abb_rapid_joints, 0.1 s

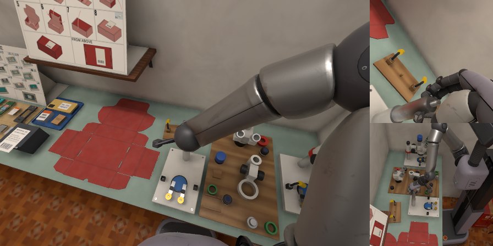R joints 143 5 42 130 71 45 -53, 407 24 197, 0 0 -100, 100 -1 0, 18, tips 12 23 104, 20 54 105, 5 54 105, -9 35 49. Torso joints 818. Base. Camera 124 6 682, 59 5 -81, 8 -100 0
MoveAbsJ [143.1,5.0,41.9,129.8,70.6,44.6,-53.5], vmax, fine, tool0;
g_MoveTo 18.1;
Set_thumb [12.3,23.1,104.3];
Set_index [20.4,53.7,105.2];
Set_middle [4.7,53.8,105.0];
Set_ring [-8.7,35.0,48.6];
Set_torso [818.5];
Set_base [0.0,0.0,0.0];

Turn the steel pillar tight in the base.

MoveAbsJ [143.3,10.6,38.0,131.9,57.6,33.9,-64.1], vmax, fine, tool0;
g_MoveTo 19.4;
Set_thumb [12.3,21.5,104.3];
Set_index [20.4,55.3,105.2];
Set_middle [4.7,55.4,105.0];
Set_ring [-8.6,34.6,49.0];
